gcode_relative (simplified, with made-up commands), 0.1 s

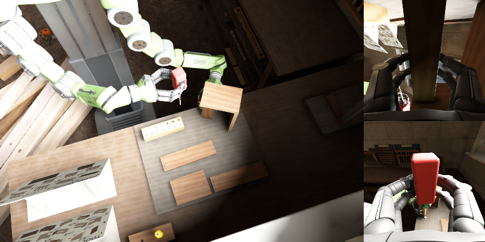R 385 313 1304, -8 98 -17, 100 9 0, 35, tips 19 -24 146, 18 26 146, -18 27 146, -18 -24 146. L 365 467 955, 86 -51 -2, 51 86 2, 53, tips 19 33 146, 18 -35 146, -18 -34 146, -18 34 146. Base. Camera 901 188 2208, -37 10 -92, 30 95 -2

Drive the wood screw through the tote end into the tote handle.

T1 G91 G1 X-4.1 Y25.2 Z0.1 A0.1 B0.0 C1.9 S20.3
T2 G91 G1 X0.0 Y0.0 Z0.0 A0.0 B0.0 C0.0 S38.0
